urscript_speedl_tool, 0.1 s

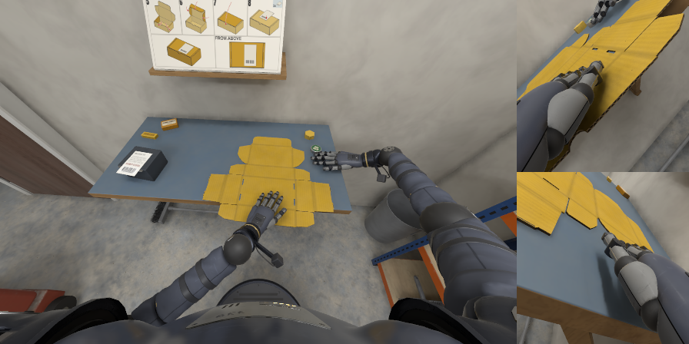R 320 616 479, -32 94 11, -89 -34 30, 28, tips 55 104 74, 26 141 101, 5 153 102, -18 145 97, -40 121 88. L 37 624 257, 16 95 28, -44 32 -84, 30, tips 55 -104 74, 26 -143 98, 5 -154 101, -18 -145 98, -40 -124 85. Base. Head 0 52. Camera 1431, 0 79 62, 100 0 0

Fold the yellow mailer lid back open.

speedl(in_tool([0.000, 0.000, 0.000, 0.00, 0.00, 0.00]), a=5) # right
rq_move(180) # right
set_thumb([0.000, 0.000, 0.000]) # right
set_index([0.000, 0.000, 0.000]) # right
set_middle([0.000, 0.000, 0.000]) # right
set_ring([0.000, 0.000, 0.000]) # right
set_little([0.000, 0.000, 0.000]) # right
speedl(in_tool([0.000, 0.000, 0.000, 0.04, 0.01, 0.00]), a=5) # left
rq_move(216) # left
set_thumb([0.000, 0.000, 0.000]) # left
set_index([0.001, -0.010, -0.011]) # left
set_middle([0.000, 0.000, 0.000]) # left
set_ring([0.000, 0.000, 0.000]) # left
set_little([0.000, 0.000, 0.000]) # left
set_base([0.000, 0.000, 0.00])
set_head([0.00, 0.00])
